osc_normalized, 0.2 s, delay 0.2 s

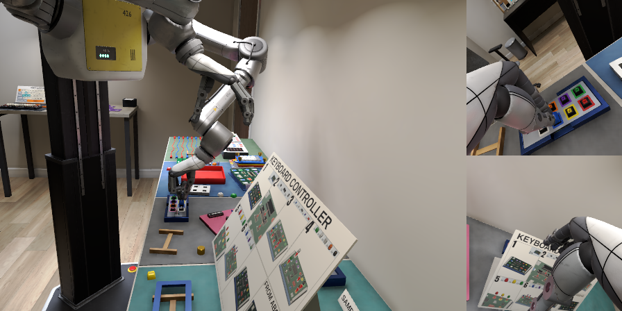R 622 -98 355, 5 3 -100, 91 41 6, 104, tips 9 -10 133, 25 112 135, 7 113 135, -11 113 131. L 396 22 52, -1 -1 -100, 74 67 -2, 0, tips 17 -43 135, 18 -56 136, 7 -47 81, -11 -44 72. Base. Camera 1036 -698 480, -51 81 -28, 84 54 6

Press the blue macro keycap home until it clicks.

[0.001, -0.003, -0.001, 0.000, 0.000, 0.000, -1.00, 0.000, 0.000, 0.000, 0.000, 0.000, 0.000, 0.000, 0.000, 0.000, 0.000, 0.000, 0.000, -0.003, 0.001, -0.065, 0.000, 0.000, 0.000, 0.99, 0.001, -0.012, -0.003, 0.002, 0.011, -0.006, 0.000, 0.000, -0.007, 0.000, 0.000, -0.010, 0.000, 0.000, 0.000]
